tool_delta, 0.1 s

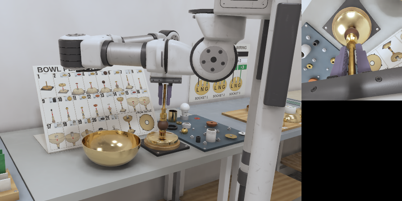R 61 262 1076, 0 100 0, -100 0 -7, 17. Base. Camera 425, 1 23 97, 100 -4 0

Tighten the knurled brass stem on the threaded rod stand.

R500500500500500444500
